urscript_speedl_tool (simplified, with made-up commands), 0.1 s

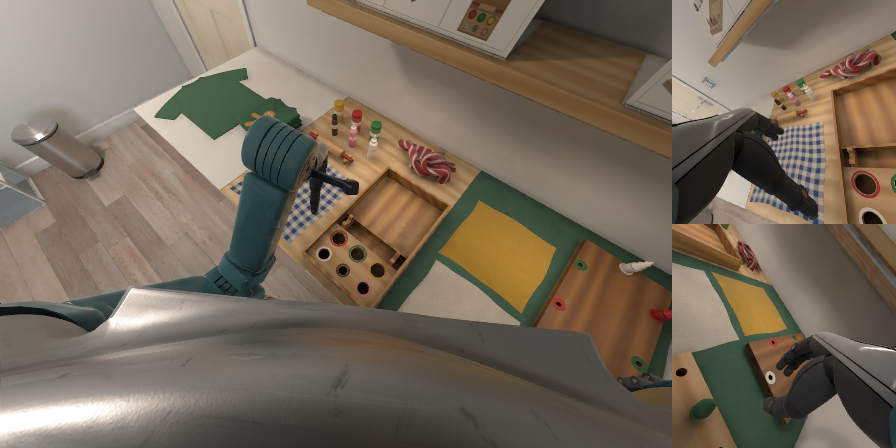R 521 499 -109, 10 99 4, 34 -7 94, 44, tips 15 17 124, 24 76 126, 7 76 125. L -38 392 293, 0 100 0, -10 0 -100, 96, tips 15 12 123, 21 -106 124, 4 -106 125. Base. Camera 630, 0 89 45, 100 0 0

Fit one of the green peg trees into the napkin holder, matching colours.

right: speedl(in_tool([0.111, -0.117, -0.008, 0.06, 0.03, -0.32]), a=5)
right: rq_move(139)
right: set_thumb([0.000, 0.000, 0.000])
right: set_index([0.000, 0.000, 0.000])
right: set_middle([0.000, 0.000, 0.000])
left: speedl(in_tool([0.000, 0.000, 0.000, 0.00, 0.00, 0.00]), a=5)
left: rq_move(0)
left: set_thumb([0.000, 0.000, 0.000])
left: set_index([0.000, 0.000, 0.000])
left: set_middle([0.000, 0.000, 0.000])
set_base([0.000, 0.000, 0.00])
